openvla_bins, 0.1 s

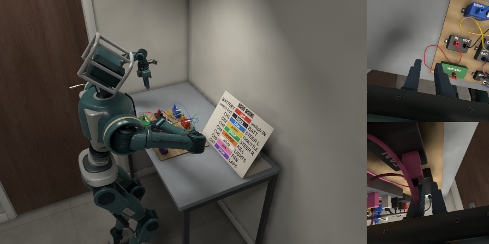R -187 54 1788, -32 19 93, -90 24 -36, 13. L -231 -231 1925, 8 80 60, 43 51 -74, 25. Base. Camera 1109, -1 -82 -57

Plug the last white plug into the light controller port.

128 129 129 128 128 128 0 128 128 128 128 128 128 57 128 128 128
